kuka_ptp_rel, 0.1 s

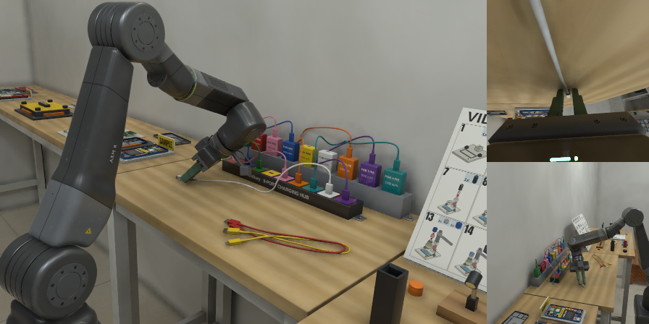R joints -12 32 76 43 88 67, 486 197 16, -33 63 -71, -89 -46 0, 16. Torso joints 226. Base. Camera -130 -672 385, 65 70 -29, 74 -67 4

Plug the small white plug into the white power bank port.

PTP_REL {A1 0.01, A2 -0.17, A3 -0.09, A4 -0.01, A5 0.19, A6 0.16}
GRIP(16.7)
